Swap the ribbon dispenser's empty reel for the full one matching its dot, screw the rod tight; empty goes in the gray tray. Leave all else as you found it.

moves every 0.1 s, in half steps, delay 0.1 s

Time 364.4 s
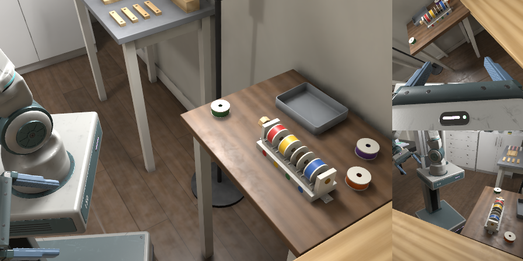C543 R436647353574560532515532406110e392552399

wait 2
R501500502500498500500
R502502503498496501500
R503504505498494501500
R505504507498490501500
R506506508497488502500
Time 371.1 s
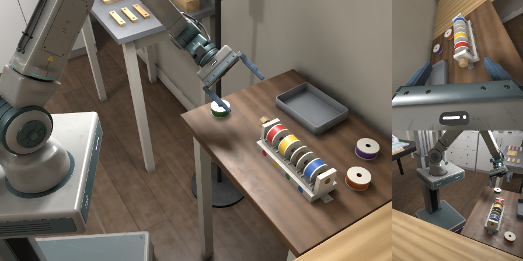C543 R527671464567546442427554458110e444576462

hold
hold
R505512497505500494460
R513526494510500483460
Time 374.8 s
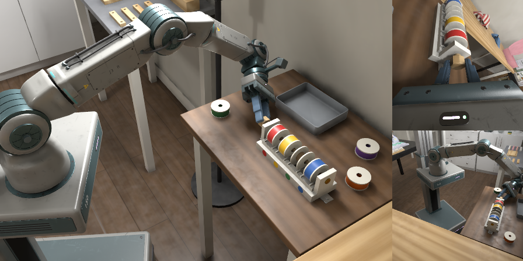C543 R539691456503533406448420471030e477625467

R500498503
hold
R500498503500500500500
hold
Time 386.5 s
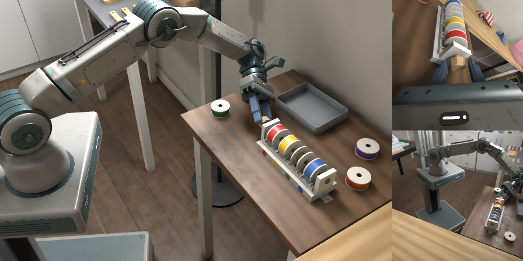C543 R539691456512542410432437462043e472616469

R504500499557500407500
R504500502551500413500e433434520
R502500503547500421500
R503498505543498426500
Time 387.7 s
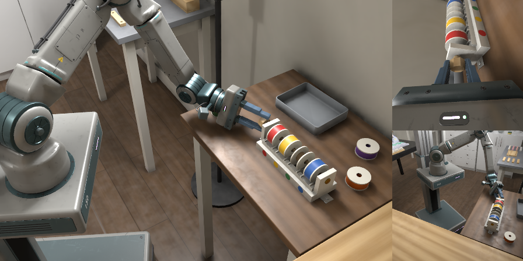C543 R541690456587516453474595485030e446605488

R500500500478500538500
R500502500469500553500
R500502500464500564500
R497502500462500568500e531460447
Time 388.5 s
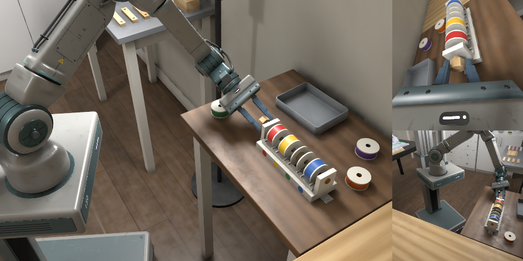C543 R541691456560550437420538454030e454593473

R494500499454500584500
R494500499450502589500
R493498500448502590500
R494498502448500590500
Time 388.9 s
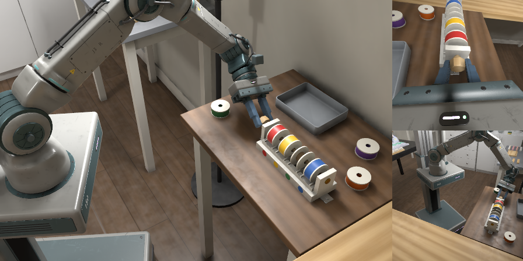C543 R539691456522550416420460455030e470610469

R494496502454500584500
R495496503462500568500
R495498503475500547500
R495498503487500524500
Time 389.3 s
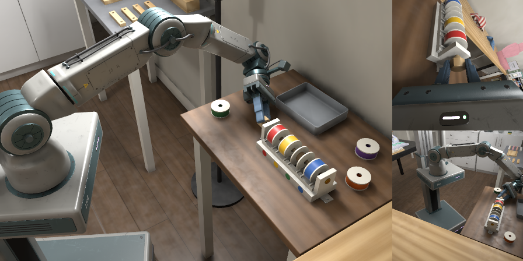C543 R539691456500527404456413476030e476631471

hold
R496498505
hold
R498500504508498484513
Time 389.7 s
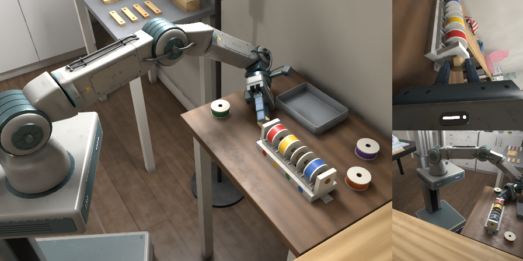C543 R539691456498524403462410479030e476633471

R501502502527498452500
R504500499544498423500
R506500498553498409500
R506502501555498405500
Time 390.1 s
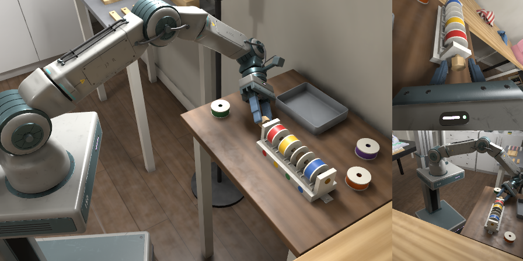C543 R539691456513543410431439461043e473619470

R506500501555500405500
R503500500553500409500
R504500502549500417500
R502500503545500425500
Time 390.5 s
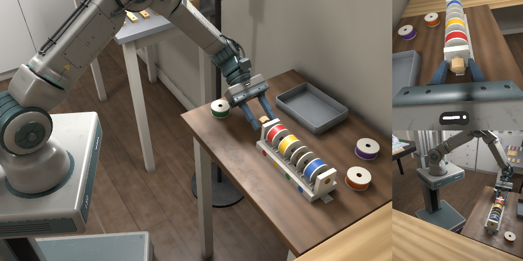C543 R540691456552552432415522452043e457594471

R502498503541500430500e442496550
R502498503539498431500
R502498503539498431500
R502496503542500431500
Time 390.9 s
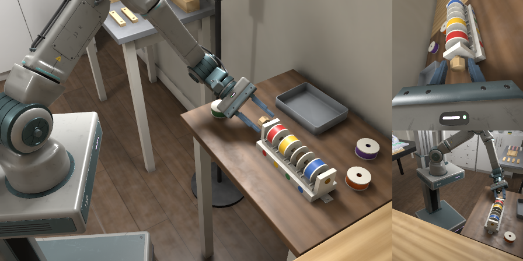C543 R541691457574539445436568463043e448595479

R504496502541500430500
R501496502533500443460
R501498502518500470460
R500498500500500500462
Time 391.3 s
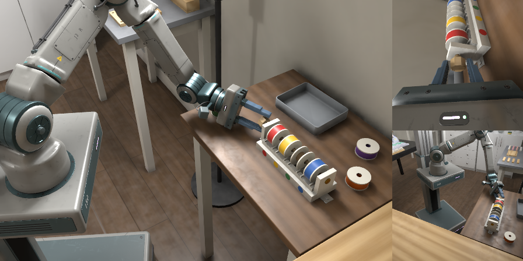C543 R541690457586517453473595484030e443605490

R500500500485500528500
R499500498473502548500
R499500498466502560500
R499500498463500565500e530452445
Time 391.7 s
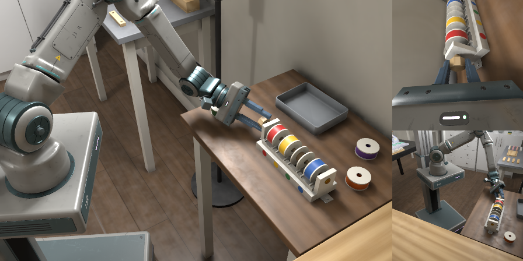C543 R541691457580530449451583472030e444601487

R497500500463500565500e544460437
R497500500464500567500
R497500500461500569500
R496500498457500574500
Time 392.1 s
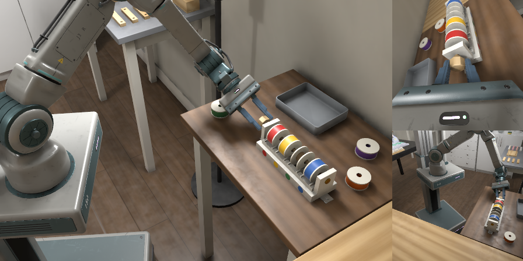C543 R540691457560550438420539455030e452593475

R496498498455502578500
R494498499452502585500
R494498499448500590500
R496496501447500591500
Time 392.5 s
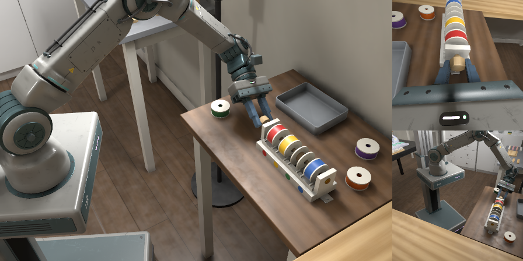C543 R539691456527552419417471453030e464601469

R494496502448500590500
R495496503456500577500
R495496503466500560500
R496496505481500535500
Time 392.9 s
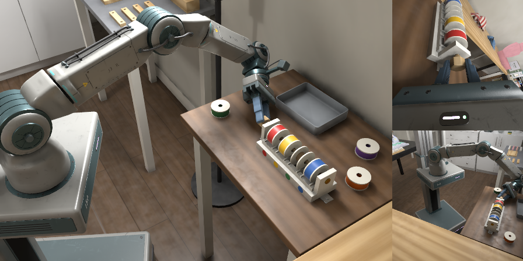C543 R539691456501530405452416473030e474625471

R498498504492500513500
R497498507
hold
R497498507500498497513
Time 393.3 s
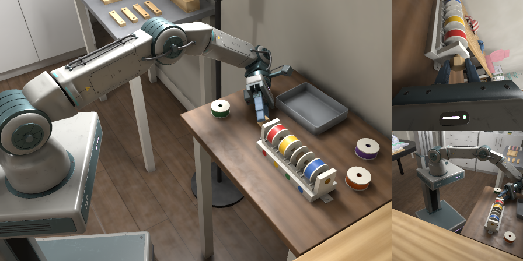C543 R539691456498524403462410478030e475633472

R500500503515498472500
R505502497534498440500
R507502495546500416500
R504502499554500406500
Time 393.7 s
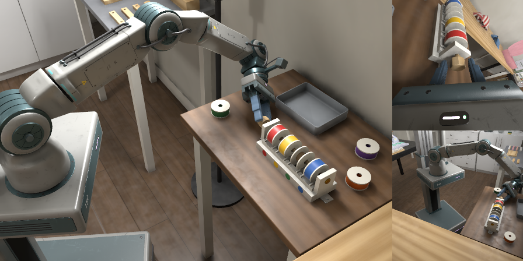C543 R539691456509539408438430465043e473623471

R506502501555498405500
R504500499555498405500
R504502502551500413500
R502500503548500422500
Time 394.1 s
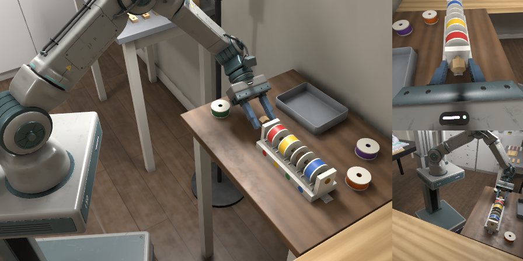C543 R540691456543554428413503450043e461599470

R502500503544500427500
R501498504541500430500e441508559
R501498504538500432500
R502496503537500435500
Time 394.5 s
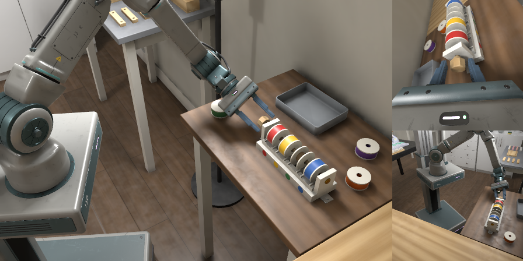C543 R541691457570543443431561461043e449594479

R503496500541500432500
R504496502541500430460
R502498503528500449460
R500500500512500479465
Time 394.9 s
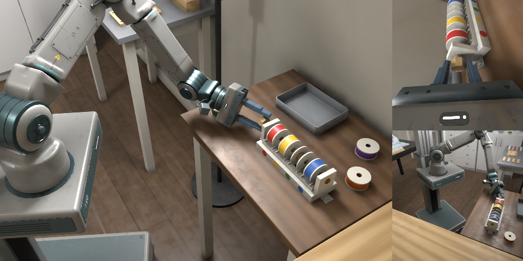C543 R541690457586519452469594483030e441605491

R500498500494500509500
R500500500480500534500
R500500500472500551500
R500502500466500560500
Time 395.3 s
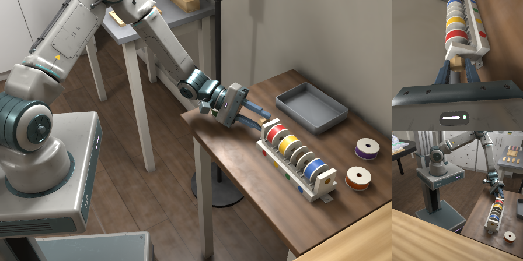C543 R541691457581529449454585474030e442602489

R498502501464500564500e538448439
R497500500463500565500
R497500500462500568500
R497500500462500571500
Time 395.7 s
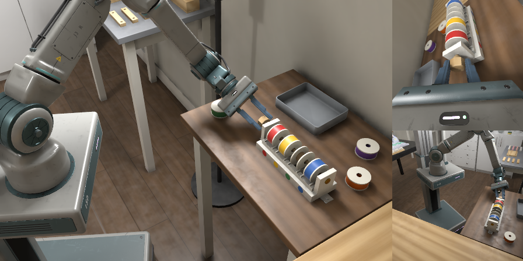C543 R541691457562549438422543455030e451594477

R497500500458502576500
R496500501454502581500
R496498501452500585500
R494498502450500589500
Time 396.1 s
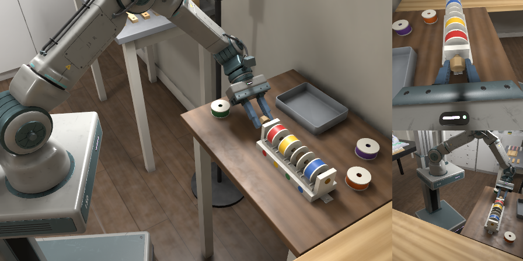C543 R540691456530553421415477452030e464602471

R494498502448500590500
R494496502450500589500
R495496503458500576500
R496496505469500556500
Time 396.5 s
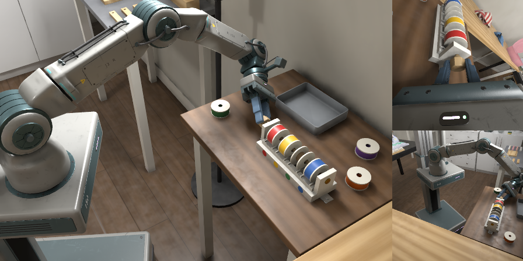C543 R539691456502531405450418472030e474626472

R496498505482500530500
hold
R495498506
R496498508500500500500
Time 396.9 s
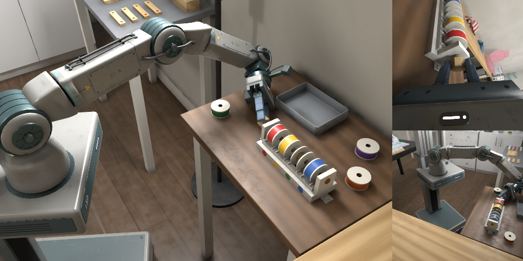C543 R539691456498524403462410478030e475633472

hold
hold
R499502506517498466513
R502502503539498431500
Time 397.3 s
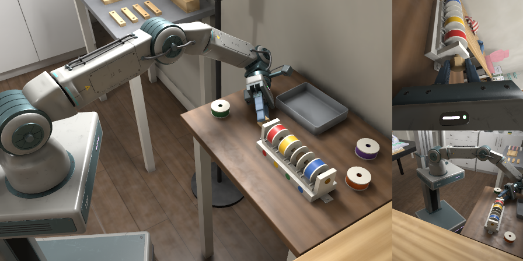C543 R539691456499525403460411477030e475633472

R503500500552498410500
R504502499555500405500
R506502501555500405500
R504500499554500406500
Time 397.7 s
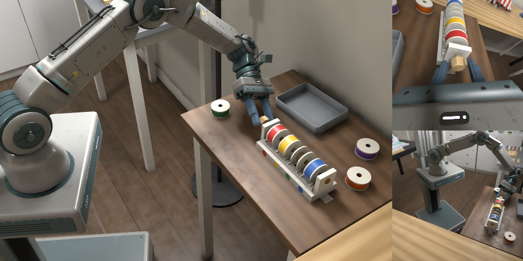C543 R540691457527551418418468453043e467608471

R503500500550500414500
R502500503546498423500
R505500504543498429500e435494550
R502498503542500431500
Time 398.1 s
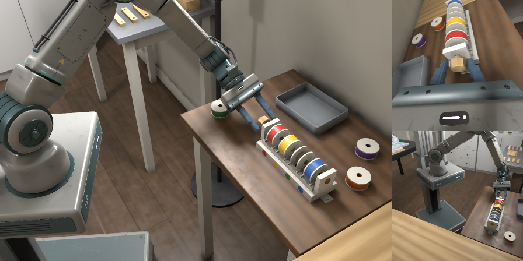C543 R541691457560550437420538454043e453594475

R501496504539500434500
R502496503539500434500
R504496502538500432500
R502496503539500434460
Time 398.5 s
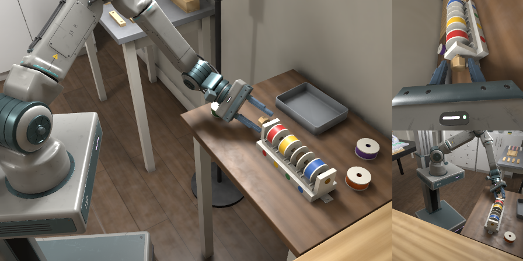C543 R541690457580531449450582472043e441601488

R501498502527500454460
R500498500510500483460
R502498499494500512500
R500500500479502537500
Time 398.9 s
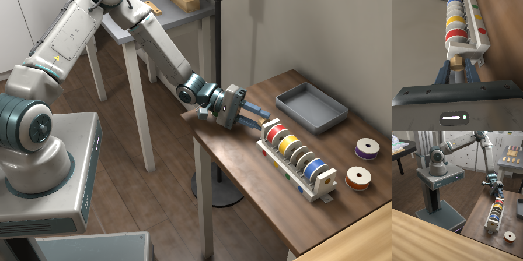C543 R541690457586518453472595484030e437611495

R500500500471502552500
R497502500466500560500e534436444
R497500500464500564500
R497500500464500567500
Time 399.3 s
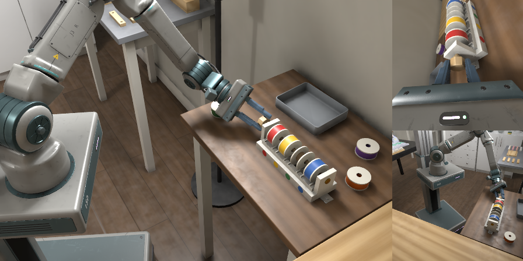C543 R541691457575538446439571465030e442601488

R497500500462500568500
R496500501461500569500
R496500501458502576500
R496498501454502581500
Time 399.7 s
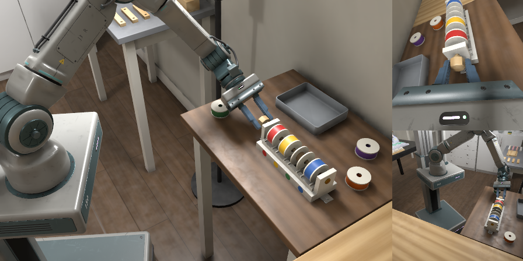C543 R540691457551553432415520452030e453595476

R494498502450500586500
R494496502448500590500
R493496505449500592500
R493496505452500588500
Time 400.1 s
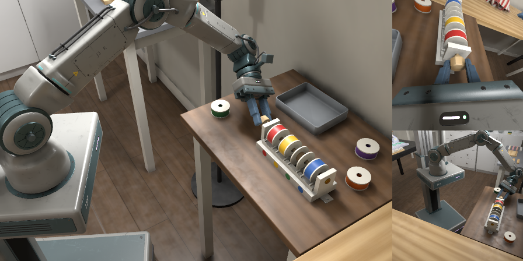C543 R539691456516547413425448458030e467609472

R495496506458500573500
R496496508469500553500
R494498509483498529500
hold
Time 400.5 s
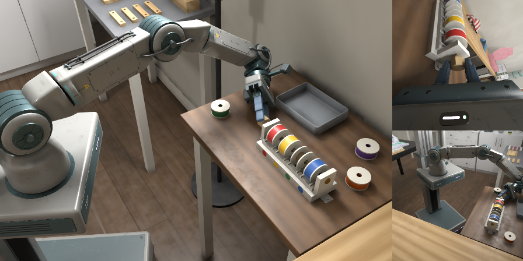C543 R538691456498525403460411478030e474631473

hold
R497500510503498493513
R502500506519498465500
R504502502538498432500
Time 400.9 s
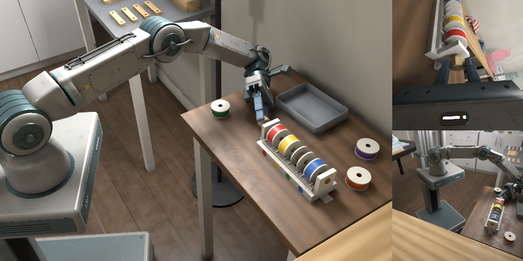C543 R538691457501529404453416473043e473628473

R507502493550498411500
R507502495556498402500
R504500499555500405500
R503500500550500418460
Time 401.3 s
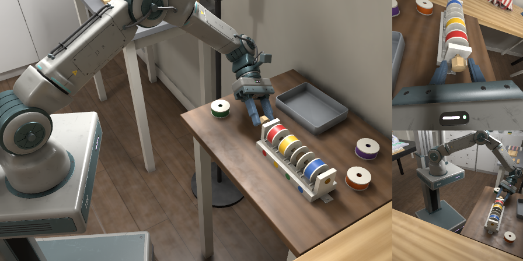C543 R540691457528551419417470453043e466608472

R503502500530500452460
R501502502508500487460
R500502503491500519490
R497500502477500541490
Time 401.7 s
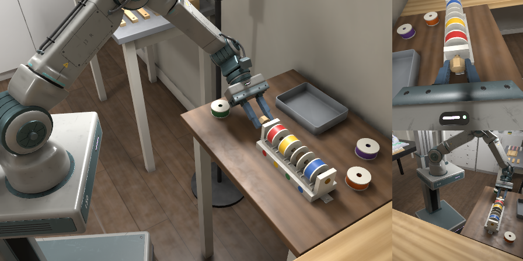C543 R540691456542554427413501451030e458597473

R495502503463500562490
R493500505455502578500
R493500505453502587500
R492498506453502587500
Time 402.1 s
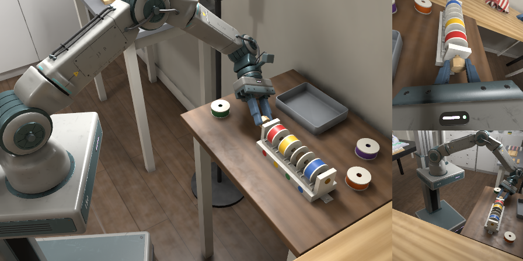C543 R539691456516546413425448459030e467609472

R491498509460500572500
R490498510470500555500
R491498511485500530500
hold
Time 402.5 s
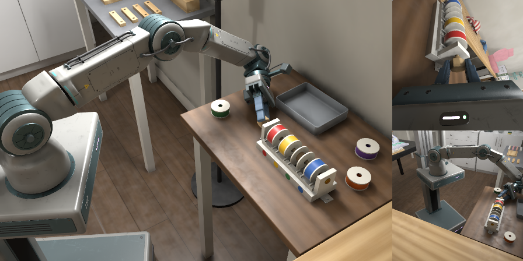C543 R539691456499524403460411478030e474631473

hold
hold
R501500494500502500500
R501500494
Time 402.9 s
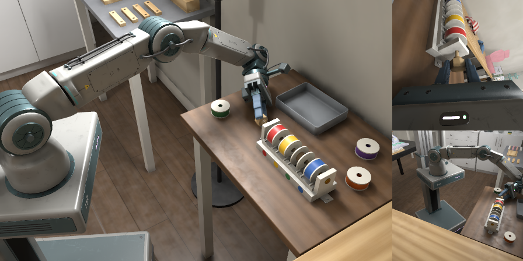C543 R538690458499524403462410478030e474633474

R499500498
R496500508
R488500521503500493500
R483500531509500481500
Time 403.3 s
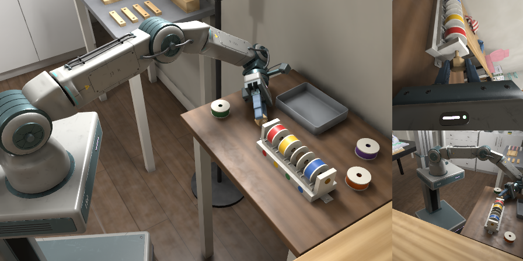C543 R537691459498524403461410478030e474633474

R480500534519500467500
R483500531528498453500
R485500528533498443500
R488500525535500439500
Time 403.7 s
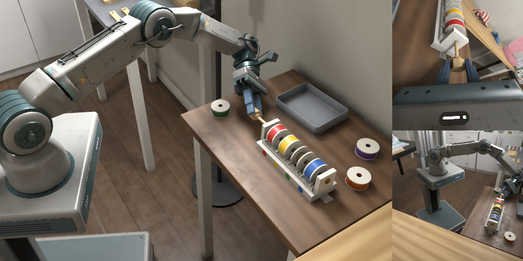C543 R533691466508538408439429465030e469623476

R490502524535500439500
R489500522535500439500
R487500524536500440500
R488500525533500443500
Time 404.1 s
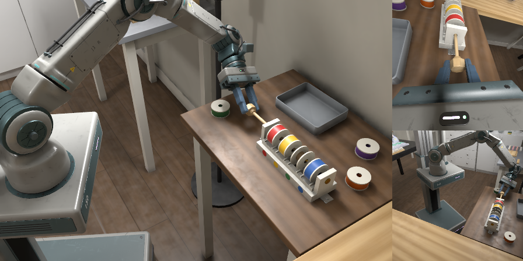C543 R531691471529553420416474453030e460606477

R488498525528500449500
R488498525525500458500
R489498520518500470500
R492500516509500481500
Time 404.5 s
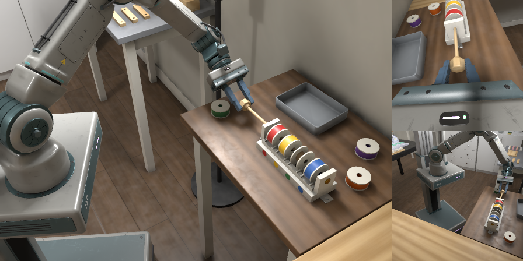C543 R528691476548554431414515452030e450598480

R495500513
R497500507500500497500
hold
hold
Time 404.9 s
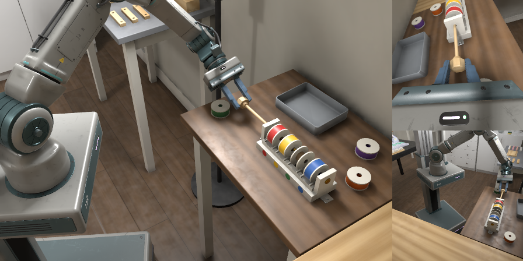C543 R527691478551553433415521452030e447597482

R500498500500500500516
hold
hold
hold
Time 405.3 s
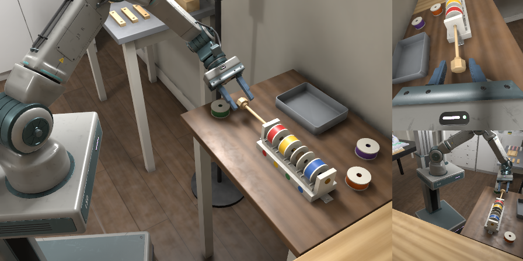C543 R527691478551554433415521452046e447597482

hold
hold
R498486501
R495468503
R492442506500498503500
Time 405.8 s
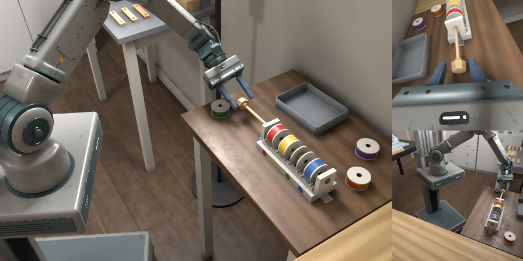C543 R527689478551553433415521452046e447596482

R494426502502492506491
R504426478508476519500
R516438447513460532500
R527460420516442537500
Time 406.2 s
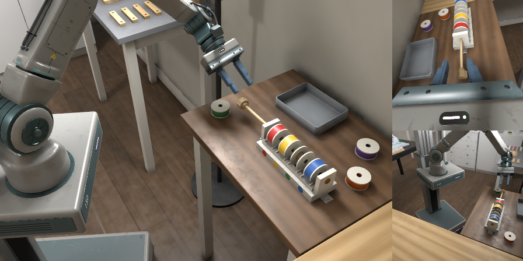C543 R527674476553561441420515442037e443584473

R533482411517430535500
R534494405511424526500
R534502405508422519500
R528508414504432512500
